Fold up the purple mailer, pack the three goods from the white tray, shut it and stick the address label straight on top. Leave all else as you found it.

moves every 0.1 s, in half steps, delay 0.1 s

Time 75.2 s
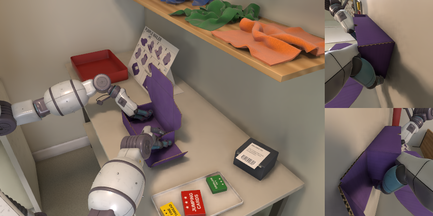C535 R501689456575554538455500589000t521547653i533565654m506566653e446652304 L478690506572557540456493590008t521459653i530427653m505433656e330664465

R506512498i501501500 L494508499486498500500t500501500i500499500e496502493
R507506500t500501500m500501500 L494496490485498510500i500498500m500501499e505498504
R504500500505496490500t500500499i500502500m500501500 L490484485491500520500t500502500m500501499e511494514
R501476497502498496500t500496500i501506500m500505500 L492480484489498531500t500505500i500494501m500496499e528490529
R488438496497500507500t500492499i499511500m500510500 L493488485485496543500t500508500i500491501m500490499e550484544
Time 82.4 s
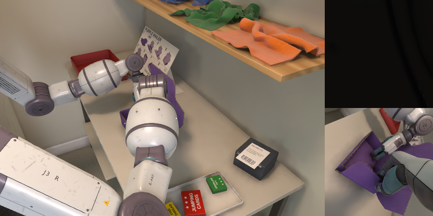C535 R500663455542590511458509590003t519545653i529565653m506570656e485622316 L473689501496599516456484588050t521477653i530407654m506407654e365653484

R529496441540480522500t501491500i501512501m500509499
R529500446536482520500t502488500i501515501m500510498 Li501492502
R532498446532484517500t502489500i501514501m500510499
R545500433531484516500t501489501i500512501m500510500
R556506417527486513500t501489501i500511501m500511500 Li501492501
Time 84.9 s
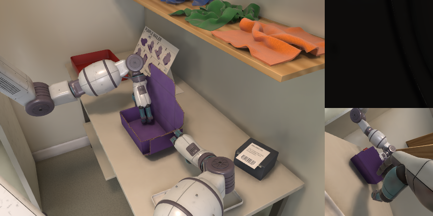C535 R517677432498570571439443555056t521519653i530596654m506596655e467635297 L473690501496599516456484588050t521477653i530407654m506407654e365654484

R469506560509494506500e492522548 Li501491501
R473504555508496505500e495520544 Li501491502
R473504555507498500500e492518536
R471496554502502492500
R470492553496506483500
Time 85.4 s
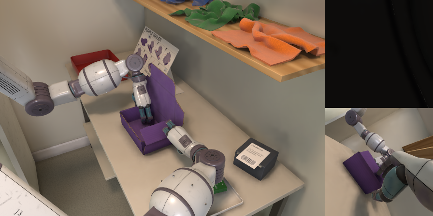C535 R509677447492563577439436547056t521519653i530596654m506596655e466640309 L473689501496599516456484588050t521477653i530407654m506407654e365653484

R469494548487512475500i500500501
R469500544479518471500
R464506537478522469500e524472471
R463510528482520471500e525470472
R475510516489512483500e515480483
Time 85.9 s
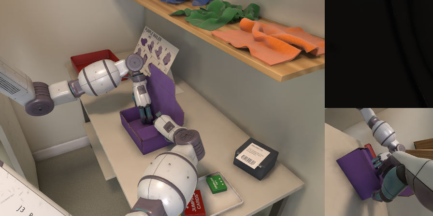C535 R502676458514572568434455560056t521519653i530597655m506596655e468638307 L473689501496599516456484588050t521477653i530407655m506407654e365653484

hold
R500502500i500500499
R500502500500500500500t501501500
hold
Rt501502500i501499500
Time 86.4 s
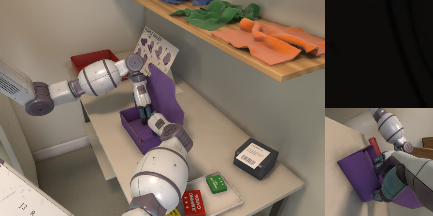C535 R499677460523573564434463566057t521519653i530596654m506596655e470635305 L473689501496599516456484588050t521477653i530407655m506407654e365653484

R499506503493504497500t500501500i501500500m500496500
R496512505482514490500m500495500
R495514508474520486500m500495500e546454501
R495514508471522485500m499495500e538464511
R496514505471522485500i499500500m499495500
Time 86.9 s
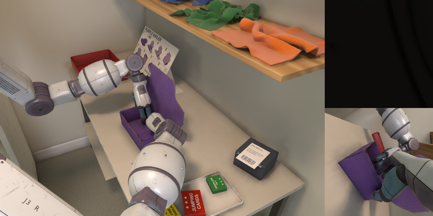C535 R499679460532578554438474574054t521519653i530597654m506591655e475630304 L473689501496599516456484588050t521477653i530407655m506407654e365653484

R498514504475520487500m500495500
R503512501481516489500m500495500
R505512497485512491500m500495500
R505512497488510493500m500495500
R505510497492508495500t500503499i500499500m500499499
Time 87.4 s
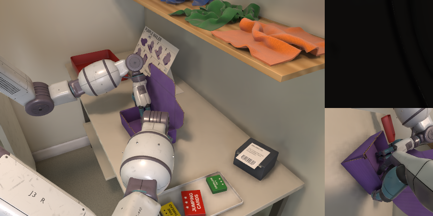C535 R499682460547582533449495586050t521520653i529597654m506584655e475632309 L472689501496599516456484588050t521477653i530407655m506407654e365653484

R505510497492506495500t500507499i500496500m500498499
R505510497491506496500
R505508497490506495500
R505504497492506495500
R504502495
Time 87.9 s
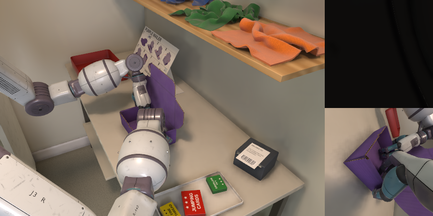C535 R500684458552582524453503588043t521526652i529594654m505585655e473634312 L472689501496599516456484588050t521477653i530407655m506407654e365653484

R506502491508494505500
R507504488519484511500 Li502490501
R509502487524480515500
R510500489523482514500
R508500495515488509500
